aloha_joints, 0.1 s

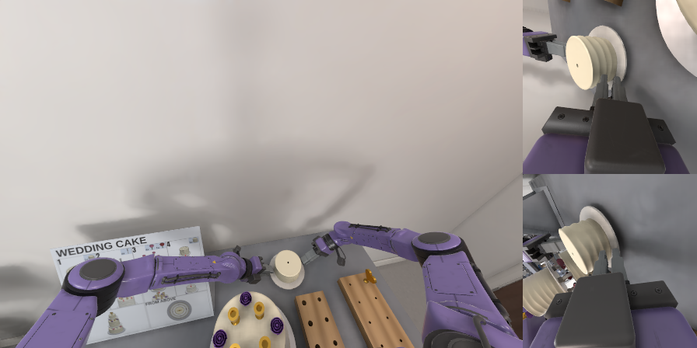R joints 64 55 66 68 -4 -67 -19, 441 -285 44, -9 76 -64, 7 -64 -77, 11. L joints 72 15 59 86 -95 -12 -99, 423 -111 69, 8 -70 -71, -8 70 -71, 11. Torso joints 822. Base. Camera 134 -19 829, 76 -16 -63, -21 -98 0
[1.260, 0.265, 1.038, 1.500, -1.657, -0.205, -1.722, 0.12, 1.120, 0.968, 1.146, 1.180, -0.064, -1.171, -0.328, 0.12, 0.822, 0.000, 0.000, 0.000]

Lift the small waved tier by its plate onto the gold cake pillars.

[1.176, 0.225, 1.043, 1.385, -1.501, -0.178, -1.943, 0.12, 1.068, 0.912, 1.155, 1.095, -0.033, -1.175, -0.370, 0.12, 0.822, 0.000, 0.000, 0.000]
